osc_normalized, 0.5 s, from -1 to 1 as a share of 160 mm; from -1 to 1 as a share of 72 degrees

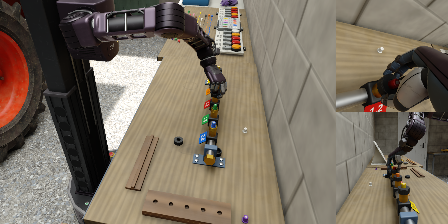R 548 -30 949, 0 0 -100, 69 -72 0, 25, tips 7 20 104, 22 56 105, 5 59 105, -8 35 47, -18 34 43. Base. Camera 512 -911 1495, -15 79 -60, 98 19 0

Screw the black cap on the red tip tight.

[0.000, -0.003, 0.001, 0.001, -0.001, -0.063, 0.74, 0.017, 0.000, -0.007, -0.007, -0.008, -0.003, 0.000, 0.000, 0.000, 0.000, 0.000, 0.000, 0.000, 0.000, 0.000, 0.000, 0.000, 0.000]
